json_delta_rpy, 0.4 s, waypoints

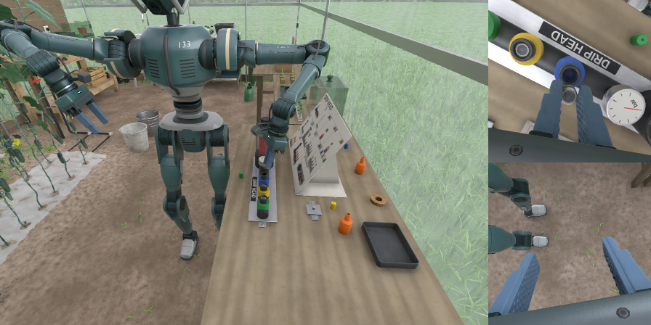R 381 -173 303, -6 43 -90, 99 16 1, 66. L 318 370 134, 6 -21 -98, -96 -26 0, 16. Base. Camera 1075 345 648, -82 -7 -56, -7 100 -1

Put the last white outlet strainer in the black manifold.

{"right": {"position": {"x": 0.0, "y": -0.5, "z": -0.8}, "rotation": {"roll": 0.1, "pitch": 0.0, "yaw": -0.1}}, "left": {"position": {"x": 0.1, "y": -1.1, "z": -6.0}, "rotation": {"roll": 0.1, "pitch": 0.0, "yaw": -0.3}, "grip": 0.10}, "base": {"forward": 0.2, "left": -0.1, "turn_left": 0.0}}
